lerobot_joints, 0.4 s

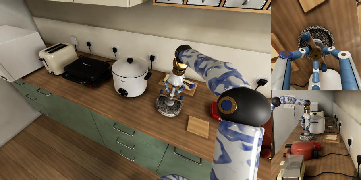R joints -9 38 30 66 -18 80 -91, 554 238 131, 0 -1 -100, -60 80 0, 44, tips 0 -30 146, 26 15 146, -26 15 146. Torso joints 499. Base. Camera 13 190 628, 64 35 -69, 48 -88 0
{"j1.pos": -9.3, "j2.pos": 38.2, "j3.pos": 29.5, "j4.pos": 66.0, "j5.pos": -18.3, "j6.pos": 80.3, "j7.pos": -90.6, "grip.pos": 31, "thumb_x.pos": 0.0, "thumb_y.pos": -29.9, "thumb_z.pos": 146.4, "index_x.pos": 25.6, "index_y.pos": 15.2, "index_z.pos": 146.3, "middle_x.pos": -26.0, "middle_y.pos": 14.6, "middle_z.pos": 146.3, "t1.pos": 498.6, "forward.pos": 0.0, "left.pos": 0.0, "turn_left.pos": 0.0}

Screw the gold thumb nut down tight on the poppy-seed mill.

{"j1.pos": -3.3, "j2.pos": 41.1, "j3.pos": 41.4, "j4.pos": 66.2, "j5.pos": -26.1, "j6.pos": 81.8, "j7.pos": -132.9, "grip.pos": 31, "thumb_x.pos": 0.0, "thumb_y.pos": -29.9, "thumb_z.pos": 146.3, "index_x.pos": 25.5, "index_y.pos": 15.3, "index_z.pos": 146.2, "middle_x.pos": -25.3, "middle_y.pos": 14.5, "middle_z.pos": 145.9, "t1.pos": 499.2, "forward.pos": 0.0, "left.pos": 0.0, "turn_left.pos": 0.0}
